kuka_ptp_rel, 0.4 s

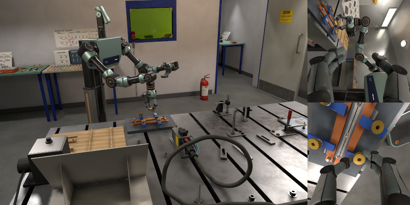R joints 42 -2 62 -2 -105 -157, 624 -220 101, 0 0 -100, -92 38 0, 20, tips 0 -19 145, 12 16 146, -12 18 147. L joints 30 19 74 107 -99 100, 546 144 295, -6 -100 -4, -7 -3 100, 64, tips 0 41 146, 12 -40 147, -12 -40 147. Torso joints 774. Base. Camera 1370 -1574 707, -44 83 -34, 89 46 -4

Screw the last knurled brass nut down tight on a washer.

R: PTP_REL {A1 3.30, A2 -2.44, A3 -7.87, A4 -1.56, A5 4.20, A6 -5.24}
R: GRIP(4.6)
L: PTP_REL {A1 -0.08, A2 0.03, A3 0.15, A4 0.04, A5 0.04, A6 0.05}
L: GRIP(63.9)
